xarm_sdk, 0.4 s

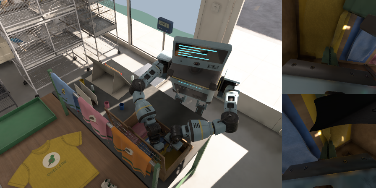R 677 -13 26, 36 33 -87, 25 87 43, 2. L 571 38 27, -2 -9 -100, -26 -96 9, 2. Base. Camera 1262 180 1242, -62 -33 -72, -47 88 0
right.set_servo_cartesian([676.8, -12.8, 26.3, 154.0, 13.3, 157.5])
right.set_gripper_position(17)
left.set_servo_cartesian([570.6, 38.4, 26.6, 174.9, -0.1, -15.4])
left.set_gripper_position(17)
base.move(0.0, 0.0, 0.0)

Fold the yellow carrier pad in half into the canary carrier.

right.set_servo_cartesian([678.3, -6.7, 40.7, 154.4, 13.0, 156.2])
right.set_gripper_position(0)
left.set_servo_cartesian([570.1, 41.0, 42.3, 174.9, 0.0, -16.8])
left.set_gripper_position(0)
